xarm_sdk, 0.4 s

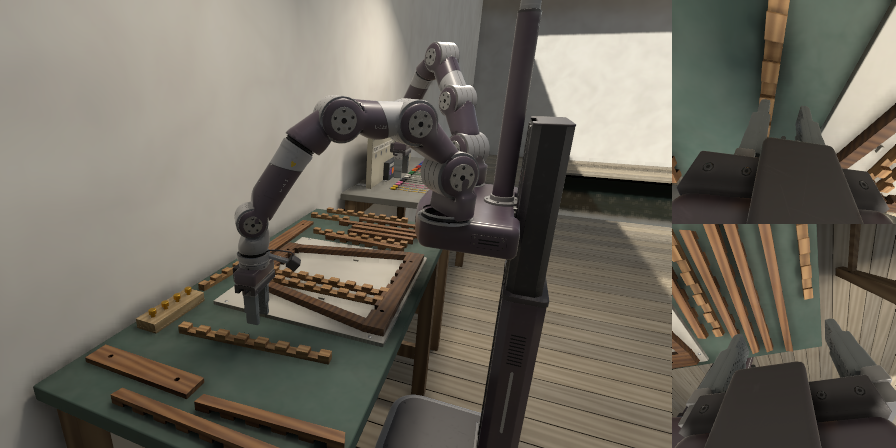R 325 -429 228, 0 0 -100, 0 -100 0, 94. L 412 475 71, 0 -1 -100, 9 -100 1, 34. Base. Camera -57 1148 566, 36 -87 -33, -92 -39 1
right.set_servo_cartesian([325.0, -429.5, 228.0, 180.0, 0.1, 0.0])
right.set_gripper_position(850)
left.set_servo_cartesian([412.4, 475.2, 70.8, 179.3, 0.3, 5.3])
left.set_gripper_position(305)
base.move(0.0, 0.0, 0.0)

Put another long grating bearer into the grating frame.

right.set_servo_cartesian([325.0, -429.3, 228.0, 179.9, 0.1, 0.0])
left.set_servo_cartesian([415.1, 499.7, 67.7, 180.0, 0.2, 5.9])
